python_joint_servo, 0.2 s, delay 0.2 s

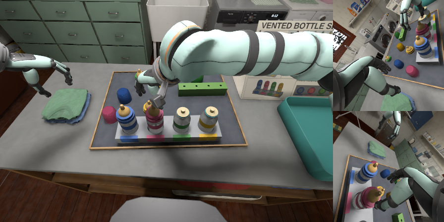R joints 97 39 -67 116 92 -81 73, 415 70 186, 1 0 -100, 62 79 1, 64, tips 12 1 104, 18 78 105, 3 78 105. L joints 51 115 -37 124 130 -54 8, 420 325 215, 0 0 -100, -82 58 -1, 46, tips 12 -10 105, 18 -68 105, 3 -69 105. Torso joints 219. Base. Head 3 45. Camera 152 7 493, 59 4 -81, 6 -100 -1
right.servo_j([1.701, 0.680, -1.161, 2.024, 1.612, -1.421, 1.281])
right.gripper.move(0.064)
right.move_thumb(0.012, 0.001, 0.104)
right.move_index(0.018, 0.078, 0.105)
right.move_middle(0.003, 0.078, 0.105)
left.servo_j([0.897, 2.003, -0.644, 2.163, 2.273, -0.935, 0.147])
left.gripper.move(0.046)
left.move_thumb(0.012, -0.010, 0.105)
left.move_index(0.018, -0.068, 0.105)
left.move_middle(0.003, -0.069, 0.105)
torso.move(0.219)
base.move(0.000, 0.000, 0.000)
head.move(0.060, 0.785)

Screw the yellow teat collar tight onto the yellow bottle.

right.servo_j([1.603, 0.628, -1.080, 1.810, 1.759, -1.310, 0.690])
right.gripper.move(0.065)
right.move_thumb(0.013, 0.001, 0.104)
left.move_thumb(0.013, -0.009, 0.105)
left.move_index(0.017, -0.068, 0.105)
left.move_middle(0.003, -0.070, 0.105)
